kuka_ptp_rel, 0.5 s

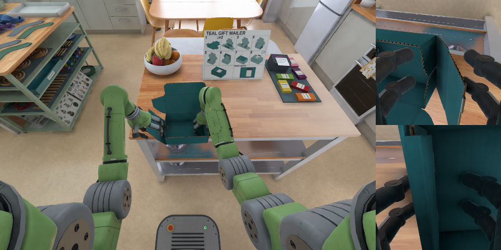R joints -12 17 28 60 132 132 53, 567 -88 17, 0 2 -100, -2 100 2, 51, tips 18 -33 146, 18 34 147, -18 35 147, -18 -33 146. L joints 6 -23 84 52 75 -142 -31, 488 157 122, 7 -32 -95, -3 95 -32, 55, tips 19 36 146, 18 -35 146, -18 -36 146, -18 33 146. Torso joints 791. Base. Head 0 55. Camera 102 -1 728, 57 0 -82, 0 -100 0

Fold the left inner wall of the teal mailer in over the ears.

R: PTP_REL {A1 -0.01, A2 -0.08, A3 0.06, A4 0.06, A5 -0.04, A6 0.06, A7 -0.03}
R: GRIP(61.8)
R: SET_middle({middle_x 0.0, middle_y -2.5, middle_z -0.4})
L: PTP_REL {A1 15.82, A2 14.56, A3 -12.16, A4 -5.71, A5 -0.32, A6 2.62, A7 -17.95}
L: SET_ring({ring_x 0.0, ring_y 3.1, ring_z 0.3})
